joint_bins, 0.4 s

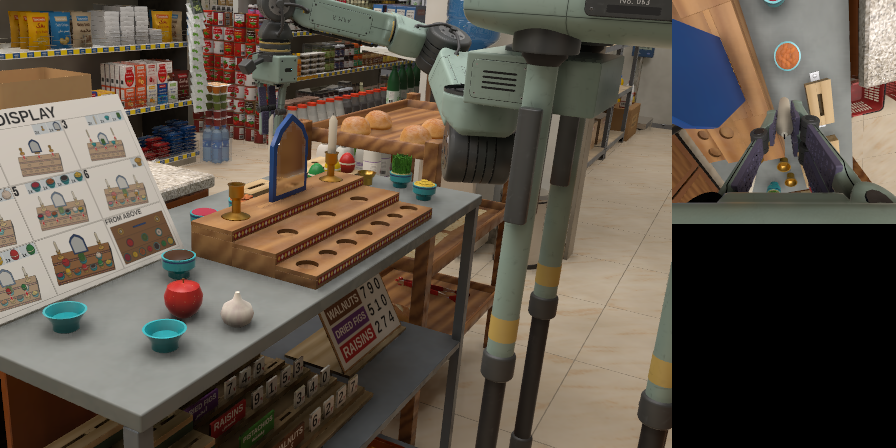R joints 62 111 -74 102 -66 101 -30, 683 -54 183, 0 -1 -100, 96 -27 0, 16. Torso joints 612. Base. Camera -164 1206 475, 45 -83 -31, -87 -49 5

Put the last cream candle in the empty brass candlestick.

104 141 138 143 146 124 190 22 128 128 128 128
